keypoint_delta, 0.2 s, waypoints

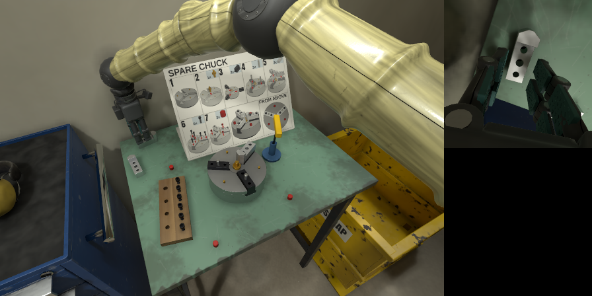R -308 529 600, 0 100 1, 55 1 -83, 37. Camera 582, -3 71 70, 100 4 0

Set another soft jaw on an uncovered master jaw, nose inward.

R500525500499500500500500500
